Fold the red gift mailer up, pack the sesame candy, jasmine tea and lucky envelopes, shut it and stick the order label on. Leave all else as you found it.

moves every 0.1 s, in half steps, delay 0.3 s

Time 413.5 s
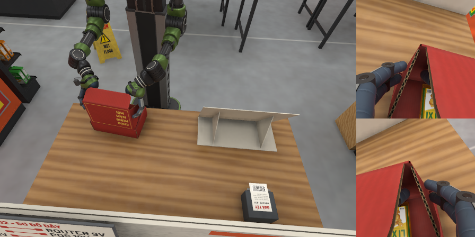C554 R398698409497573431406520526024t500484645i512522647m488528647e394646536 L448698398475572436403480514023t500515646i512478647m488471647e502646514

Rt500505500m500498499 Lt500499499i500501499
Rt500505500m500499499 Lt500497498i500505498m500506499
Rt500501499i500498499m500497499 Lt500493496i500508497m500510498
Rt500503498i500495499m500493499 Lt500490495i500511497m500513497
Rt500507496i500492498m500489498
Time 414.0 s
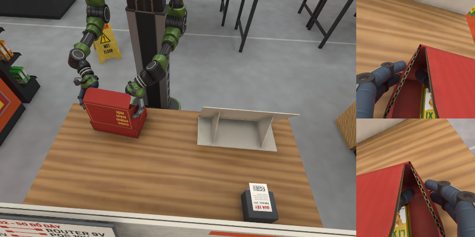C554 R398698409497573431406520526017t500492645i512522647m488530647e394646536 L448698398475572436403480514017t500508645i512478647m488469647e502646514

Rt500509495i500490497m500487497 Lt500495498m500510498
Lt500497499i500508498m500509498
Rt500504498i500491497m500490498 Li500508498
Li500508498
Ri500492498 Lt500498499m500508498
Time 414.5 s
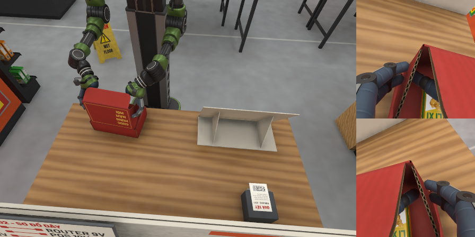C554 R398698409497573431406520526007t500499642i512520646m488527646e394646536 L449698398475573436403480514002t500498640i512482646m488475646e502646514

Rt500501500i500491498 Li500509497
hold
Rt500502500m500493498
hold
Rm500492498
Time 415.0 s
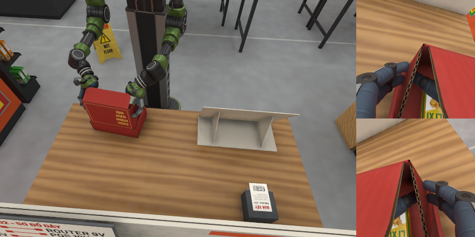C554 R398698409497573432406520526001t500503640i512518646m488523646e394646536 L449698398476573436403480514000t500497640i512483646m488476646e502646514

Rt500502499i500490497
hold
R504498501498498499500t500503499 L496498505
R506502513485498501500 L499502516486502504500
R510506526471498505500 L501508530470502507500
R514512540457498509500 L505514544457502509500
R515516547453498510500 L505516550453500510500
R514522549450500511500 L507522551451500510500
R513526546450500511500 L506526546450500511500m500507499
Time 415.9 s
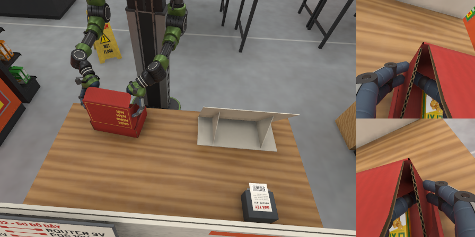C554 R399699411496564423405521523000t500503641i512519646m488523646e395646542 L449699401473564428404479517000t500497640i512482646m488477645e504646519

R512532542448500511500 L505530544448500511500
R511534539448500511500 L506534540448500511500m500506499
R509536537450500511500 L505536537451500510500
R508538534453500510500t500503498m500494499 L506538533453500510500i500510497
R507538530459500510500 L505538529459500510500
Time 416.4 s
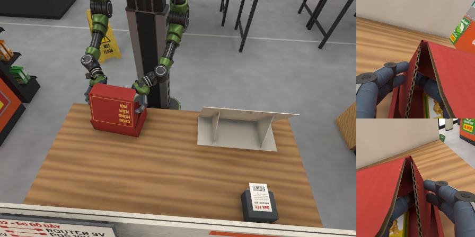C554 R401703420492535406404521516000t500503641i512519646m488522646e395645550 L450703410470535411405479524000t500497640i512482646m488478646e506645527

R507538525466500508500 L505538525466500508500
R505528516477500505500 L503528518475500505500
R503516509487500502500
Lt500497499
hold
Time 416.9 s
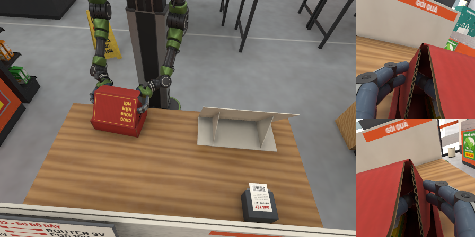C554 R402709426491510401402519511000t500503641i512518646m488522646e395646545 L452709415469510405406481528000t500497640i512483646m488478646e505646522

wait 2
Rt500502499i500495499m500496499
Rt500501500i500499500m500499500
Rt500499500i500501500m500501500
Rt500497500i500502500m500503500
Rt500495500i500503500m500503500
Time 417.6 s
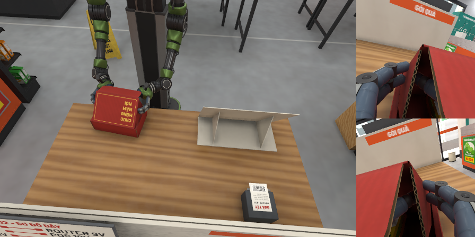C554 R402710426490506401402519511000t500503641i512518646m488522646e394646541 L452710416470506405406482529000t500497641i512483646m488478646e504646519

Rt500487502i500507500m500506500 Lt500496498
Rt500480504i500509500m500508500
Rt500481503i500507500
Rt500487502i500501500m500501500
Rt500493501i500496500m500496500
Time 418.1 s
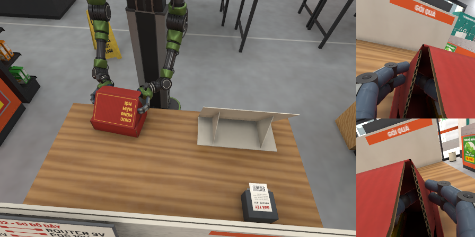C554 R402710426491506401402519510016t500494642i512525646m488529647e394646541 L452710416469506405406482529000t500498641i512483646m488478646e504646519

Ri500494500m500494500
Ri500495500m500493500
Rm500493500
Lt500495498
R501498511t500499500m500495499
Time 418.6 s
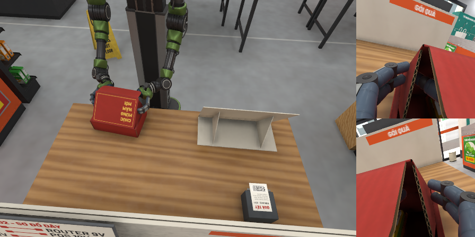C554 R402710426491506401402519510033t500477645i512525646m488529647e394646541 L452710416469506405406482529000t500498641i512483646m488478646e504646519

R502498528m500494499
R500498546500494500500m500494499
R495496561500480500500m500494499
R483492566498468499500m500494499
R465492569498458499500 Lt500495497m500506498
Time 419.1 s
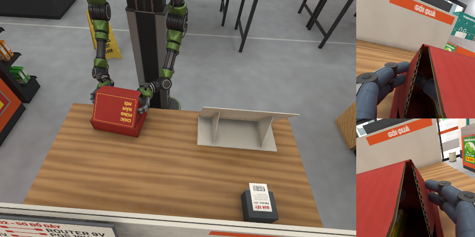C554 R402710428491506401402519510031t500476645i512523646m488525647e395646542 L452710416469506405406482529000t500497641i512483646m488478646e504646519

R446490565500452500500m500501500
R432488556502450501500
R423480536508452501500m500503500
R423466511519460500500
R433462487529472501500
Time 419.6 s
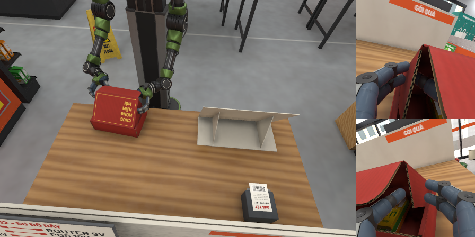C554 R396708442518505402403519483029t500476645i512523646m488521646e399646544 L452710416469506405406482529000t500497641i512483646m488478646e504646519

R448474471538484506500
R467488460543492510500
R484496453546498513500
R499490445548502515500
R512472437547506517500
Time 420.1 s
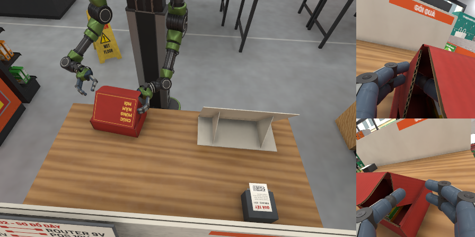C554 R384704440536524410408522469030t500476645i512523646m488523646e396646538 L452710416469506405406482529000t500497641i512483646m488478646e504646519

R529446434547506517500
R551420439546506515500
R571406449544506512500
R589410463544508512500
R601428473542512513500
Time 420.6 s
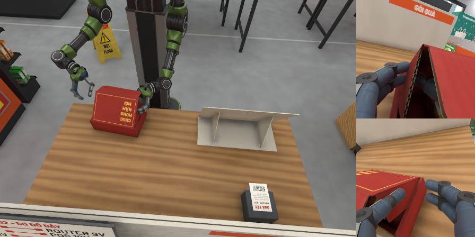C554 R386700429531553421405520477030t500476645i512523646m488523646e395646538 L452710416469506405406482529000t500497641i512483646m488478646e504646519

R609456480539520515500
R615484482532526517500
R623510483524534516500
R629528482510536514500 Lt500494497i500509498m500506499
R635538486498536512500
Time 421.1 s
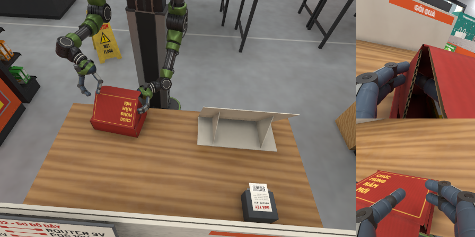C554 R406687422516579440401514493030t500476645i512523646m488523646e395646539 L452710416469506405406482529000t500497641i512483646m488478646e504646519

R619542494491528510500
R584538508490516505500
R543530516 Lt500493496
R514520517
R503510511498500499500
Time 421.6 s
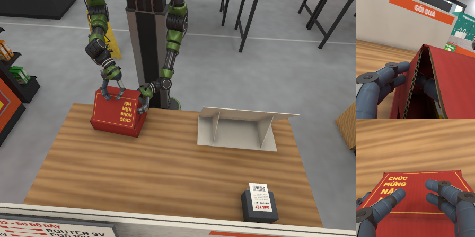C554 R428693419496581441401506514030t500476645i512523646m488523646e394646539 L452710416469506405406482529000t500498641i512484646m488479646e504646519

hold
hold
hold
R499500502m500500501 Lt500494497i500507498m500505499
Lt500498499i500503500m500502500
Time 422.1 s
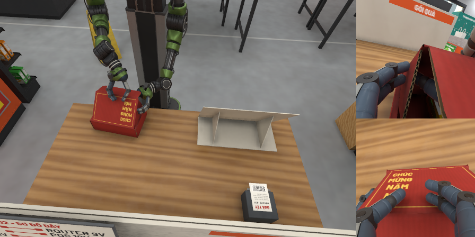C554 R431696421495579439401505515030t500476645i512523646m488523646e393646540 L452710416469506405406482529000t500497641i512484646m488478646e504646519

Lt500501500i500499500m500499500
Rm500501500 Lt500502500i500498500m500498500
Lt500503500i500497500m500497500
Lt500504500i500496500m500496500
Lt500520503i500491500m500492500
Lt500521503i500494500m500495500
Lt500517503i500499500m500499500
Lm500503500
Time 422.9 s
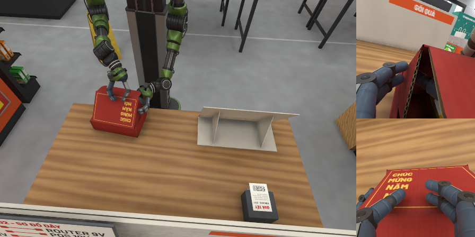C554 R431696421495579440401505515030t500476645i512523646m488523646e393646540 L452710416469506405406482529013t500506642i512478647m488473647e504646519

Lt500504501m500505500
L507498517m500506500
L514498536500502500500m500504500
L526496550500512500500t500501500
Rm500502501 L535494555500526500500
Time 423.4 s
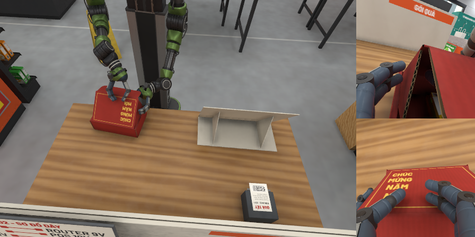C554 R431696421495579440401505515030t500476645i512523646m488523646e393646540 L452710416469506405406482529030t500523646i512477647m488475647e504646519

L551492550500538500500
L568492545500546500500
L580490532500548500500
L583486522501550498500
L560480542503542499500
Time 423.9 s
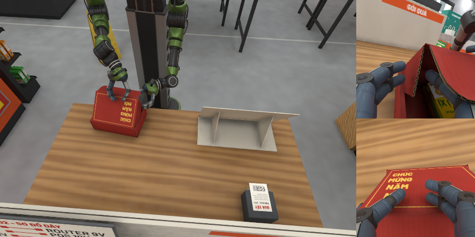C554 R431696421495579439401505515030t500476645i512523646m488523647e393646540 L458709425456505410411482542030t500524646i512477647m488477647e504646525

L524476571506532495500
L473492586505518491500
L431514579504508482500
L407528573500500479500
L404526570497496476500
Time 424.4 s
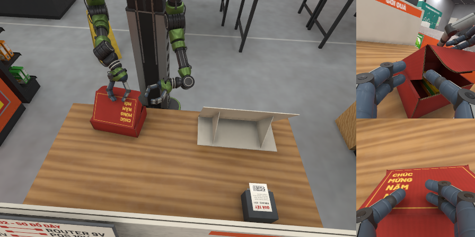C554 R432696421495580440401505515030t500476645i512523646m488524647e393646540 L468706436432508427427482566030t500524646i512477647m488477647e499646525

L424490572495496484500
Rm500500499 L450444570492498493500
L463406556492502499500
L461388536493504502500
L439400506494504500500
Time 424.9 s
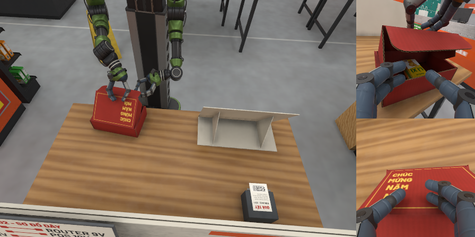C554 R431696421495579440401506515030t500476645i512523646m488524647e393646540 L451707450434516426425492565030t500524646i512477647m488477647e503642543

L416426482495502496500
L393462468498500493500
L384492467501498492500
L409504477500498494500
Rm500499500 L444508491
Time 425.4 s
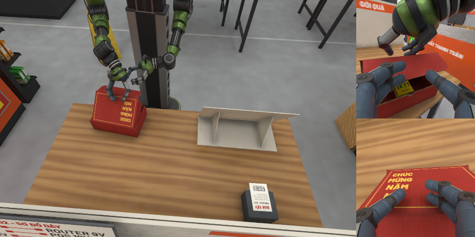C554 R431696421495579439401506515030t500476645i512523646m488524646e393646540 L441691452433514427426496567030t500524646i512477647m488477647e512638552

Rm500499501
L493502502501500498500
hold
hold
hold
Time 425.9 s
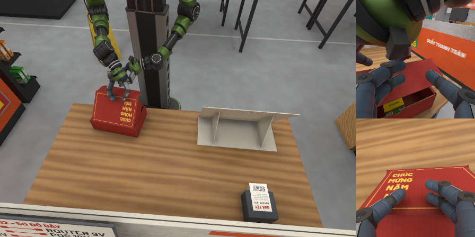C554 R431696421495579440401506515030t500476645i512523646m488523647e393646540 L427691448435517426425498566030t500524646i512477647m488477647e520641540

R497500501500502500500 L497524495500502500500
R497502503 L495546488
R496502505 L494558486
R498504506503502499500m500500499 L494554486
R499506508 L495550488
R501510511504502499500 L497548489
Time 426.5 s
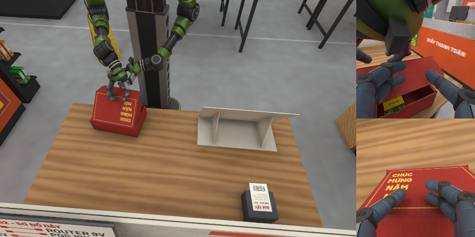C554 R431696421494579439401505516030t500476645i512523646m488522647e393646540 L427695447434517427425498567030t500524646i512477647m488477647e517642537

R503516516507500498500m500501500 L498552493
R504522520509500499500 L499556496
R504524520 L498552493
R503522518507500498500 L497544491
R503522516507500498500m500501501 L497538491m500498501
